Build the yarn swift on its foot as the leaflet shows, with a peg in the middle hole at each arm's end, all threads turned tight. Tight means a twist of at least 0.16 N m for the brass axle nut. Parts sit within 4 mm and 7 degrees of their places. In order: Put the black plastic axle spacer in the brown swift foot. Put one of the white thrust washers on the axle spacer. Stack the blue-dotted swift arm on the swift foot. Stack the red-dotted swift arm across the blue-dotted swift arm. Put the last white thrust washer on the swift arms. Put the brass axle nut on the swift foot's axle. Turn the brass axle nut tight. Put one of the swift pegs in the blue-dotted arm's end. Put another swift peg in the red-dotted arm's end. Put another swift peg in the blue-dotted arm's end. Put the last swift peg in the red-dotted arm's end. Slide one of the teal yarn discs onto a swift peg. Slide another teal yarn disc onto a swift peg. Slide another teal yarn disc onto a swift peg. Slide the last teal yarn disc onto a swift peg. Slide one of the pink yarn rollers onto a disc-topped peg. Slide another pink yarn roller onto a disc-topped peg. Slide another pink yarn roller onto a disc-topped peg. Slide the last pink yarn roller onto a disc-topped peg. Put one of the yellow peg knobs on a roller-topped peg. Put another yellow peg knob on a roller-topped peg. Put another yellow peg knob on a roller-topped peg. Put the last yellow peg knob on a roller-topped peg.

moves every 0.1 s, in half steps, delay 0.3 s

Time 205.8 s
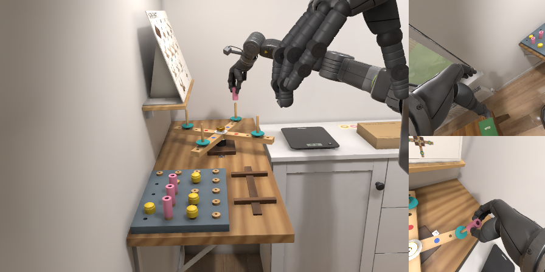C520 R524581605491600499465498594017t515532624i523564625m506564625r490543556l478542551e607552549 L532522339500600500600500493096t515512623i521394624m504394625r487393622l472396602e615506295

R499528498
R500518497
hold
hold
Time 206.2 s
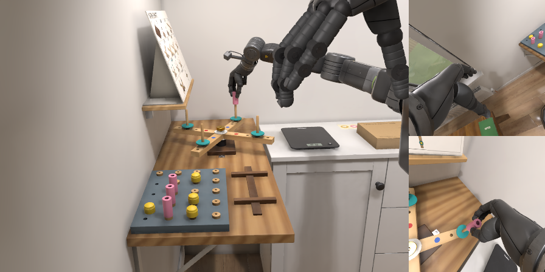C520 R524587605491600499465498594017t515532624i523564625m506564625r490543556l478542551e608554550 L532522339500600500600500493096t515512623i521394624m504394625r487393622l472396602e615506295

hold
R499522498
R499548498
R499560498
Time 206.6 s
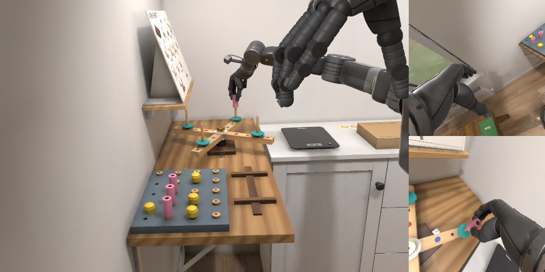C520 R524589605491600499465498594017t515532624i523564625m506564625r490543556l478542551e608554550 L532522339500600500600500493096t515512623i521394624m504394625r487393622l472396602e615506295

R500550497t500509498i499495499m500495498
R500528497t500503499i500498499m500498499
R500508497t500499500i500501500m500501500
Rt500499500i500502500m500502500
